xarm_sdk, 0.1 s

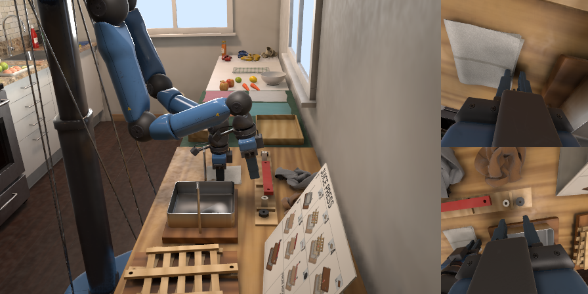R 472 -365 157, 20 -3 -98, -17 -99 0, 36. L 395 -148 25, 3 12 -99, -17 -98 -12, 19. Base. Camera 232 -1426 709, 12 91 -40, 99 -14 -3
right.set_servo_cartesian([472.2, -364.5, 157.2, -179.7, -11.6, -9.6])
right.set_gripper_position(327)
left.set_servo_cartesian([394.7, -148.1, 25.5, -172.9, -0.4, -9.8])
left.set_gripper_position(174)
base.move(0.0, 0.0, 0.0)

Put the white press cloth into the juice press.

left.set_servo_cartesian([390.9, -156.9, 25.2, -176.4, -0.5, -9.8])
base.move(0.2, -0.1, 0.0)
